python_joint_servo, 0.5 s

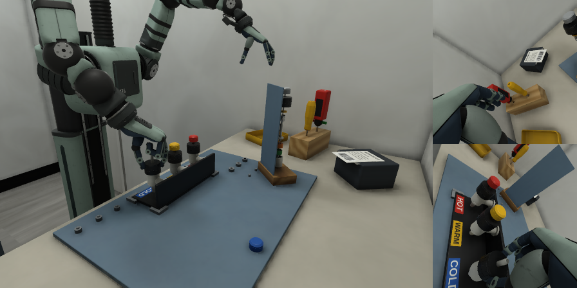R joints 158 21 -39 126 -35 -9 -63, 408 -338 104, 1 0 -100, 87 49 0, 18, tips 9 19 104, 13 60 105, 6 38 53, -9 36 47. L joints 158 4 27 87 30 -34 -6, 571 114 318, 0 0 -100, -100 0 0, 81, tips 13 10 103, 18 -89 104, 3 -89 105, -11 -90 102. Torso joints 651. Base. Camera 691 -817 352, -25 91 -34, 96 27 2
right.servo_j([2.759, 0.360, -0.678, 2.205, -0.606, -0.160, -1.093])
right.gripper.move(0.018)
right.move_thumb(0.009, 0.019, 0.104)
right.move_index(0.013, 0.060, 0.105)
right.move_middle(0.006, 0.038, 0.053)
right.move_ring(-0.009, 0.036, 0.047)
left.servo_j([2.764, 0.068, 0.469, 1.518, 0.526, -0.592, -0.109])
left.gripper.move(0.081)
left.move_thumb(0.013, 0.010, 0.103)
left.move_index(0.018, -0.089, 0.104)
left.move_middle(0.003, -0.089, 0.105)
left.move_ring(-0.011, -0.090, 0.102)
torso.move(0.651)
base.move(0.000, 0.000, 0.000)

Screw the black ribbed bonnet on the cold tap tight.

right.servo_j([2.772, 0.343, -0.677, 2.241, -0.588, -0.109, -1.045])
right.gripper.move(0.002)
right.move_thumb(0.022, 0.041, 0.097)
right.move_index(0.015, 0.038, 0.099)
right.move_middle(0.006, 0.038, 0.052)
right.move_ring(-0.008, 0.036, 0.047)
left.servo_j([2.766, 0.070, 0.468, 1.520, 0.526, -0.591, -0.110])
